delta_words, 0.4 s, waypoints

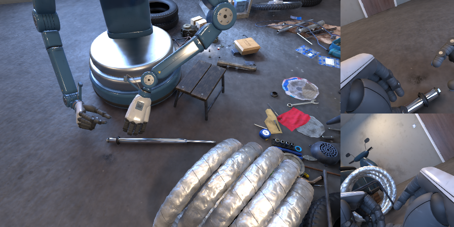R -363 842 675, 95 23 -22, -11 -40 -91, 18, tips 21 38 177, 21 94 178, 9 62 106, -14 57 94, -30 56 85. L -241 880 652, -35 94 -1, 15 6 99, 22, tips 21 -45 177, 30 -88 178, 6 -88 178, -18 -87 172, -39 -91 155. Camera 1002, -2 77 64, 100 3 0

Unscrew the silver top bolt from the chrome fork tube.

R left 10 up 3 away 6 tipaway 40 cw 11 tipright 7 open 1t500499500i500501500m500500500r500500500l500500500 L left 3 down 21 near 6 tipnear 1 ccw 2 tipright 3 open 22t500512500i500489500m500490500r500487500l500488500
